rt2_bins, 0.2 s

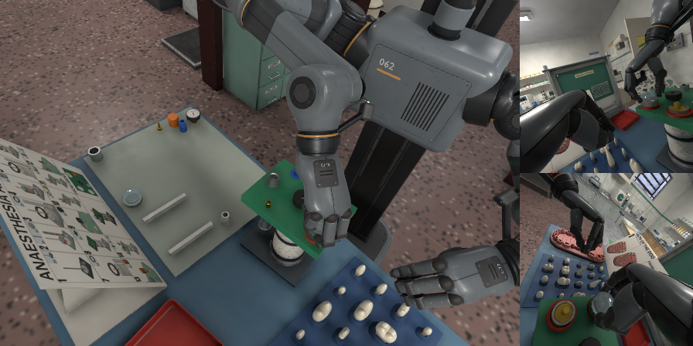R 538 29 246, -1 0 -100, 65 76 -1, 34, tips 16 22 123, 26 73 125, 6 71 125, -13 40 59. L 529 177 235, 23 -53 -82, -84 32 -44, 0, tips 16 -38 123, 24 -49 124, 6 -50 124, -13 -51 121. Base. Camera 849 101 723, -53 -35 -77, -62 78 7

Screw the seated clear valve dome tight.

0 128 129 128 128 129 54 205 128 128 128 128 128 128 128 128 128 128 129 127 128 128 128 128 128 128 255 128 128 128 128 128 128 128 128 128 128 128 128 128 128 128
